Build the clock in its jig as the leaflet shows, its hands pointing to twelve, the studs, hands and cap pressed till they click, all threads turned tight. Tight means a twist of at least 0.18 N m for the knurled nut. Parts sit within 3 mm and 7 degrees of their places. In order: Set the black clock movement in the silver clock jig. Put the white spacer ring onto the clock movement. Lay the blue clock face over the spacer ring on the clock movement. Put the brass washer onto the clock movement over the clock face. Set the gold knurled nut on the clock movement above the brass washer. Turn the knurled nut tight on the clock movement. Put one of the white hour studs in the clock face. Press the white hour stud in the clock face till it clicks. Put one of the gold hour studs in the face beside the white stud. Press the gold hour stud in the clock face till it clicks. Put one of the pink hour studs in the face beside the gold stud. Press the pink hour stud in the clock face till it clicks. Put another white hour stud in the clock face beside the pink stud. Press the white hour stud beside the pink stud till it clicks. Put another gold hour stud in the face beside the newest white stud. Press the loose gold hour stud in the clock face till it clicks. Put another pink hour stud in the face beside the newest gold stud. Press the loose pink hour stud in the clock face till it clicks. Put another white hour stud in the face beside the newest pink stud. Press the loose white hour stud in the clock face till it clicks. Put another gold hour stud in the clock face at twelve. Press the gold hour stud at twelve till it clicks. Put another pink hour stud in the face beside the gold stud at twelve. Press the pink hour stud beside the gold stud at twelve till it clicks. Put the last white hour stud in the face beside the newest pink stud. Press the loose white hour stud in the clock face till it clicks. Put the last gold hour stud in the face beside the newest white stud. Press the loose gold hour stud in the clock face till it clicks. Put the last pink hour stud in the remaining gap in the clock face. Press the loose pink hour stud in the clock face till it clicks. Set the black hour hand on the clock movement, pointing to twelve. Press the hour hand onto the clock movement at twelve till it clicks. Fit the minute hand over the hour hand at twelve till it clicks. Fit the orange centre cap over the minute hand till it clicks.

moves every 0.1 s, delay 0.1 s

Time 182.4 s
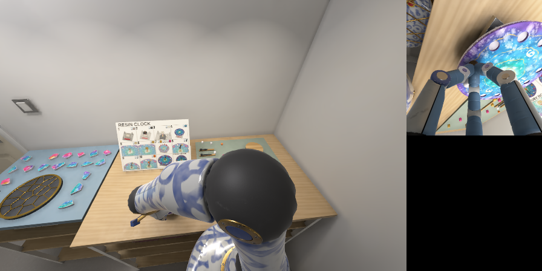C540 R460653316502595530488470595000t500493647i507503648m495503646e512538273

R514476507498503504500t500493499i504503498m494503499
R528481516497508503500t500487499i510507499m488507499
R540492525496513503500t500488500i510507500m488507500
R547498529496516503500i508505501m491505501
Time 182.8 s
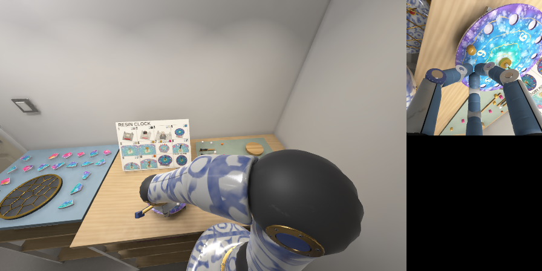C540 R466646319496596527495473596008t500487646i510505646m491505646e524536271

R548499530496516503500
R549500530496516502500
R549501530496516502500
R549502530496517502500
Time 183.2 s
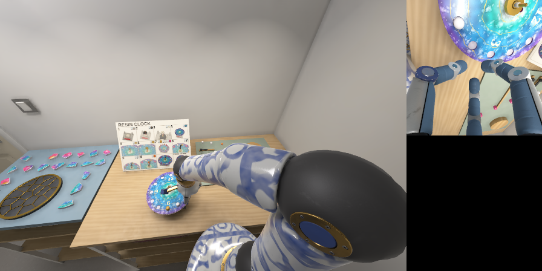C540 R486645331496598522519479596025t500479647i518510647m482510647e531535270

R548502529496517502500
R548504530496517501500
R548506530497516501500
R549508530497516501500
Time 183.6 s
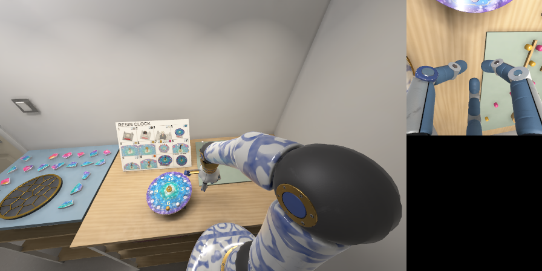C540 R506646343497599516542487590025t500479647i518510647m482510647e531535273

R548509528496516500500
R548511529496517500500
R547513529496517500500e484512539
R548514528496517500500e487515543
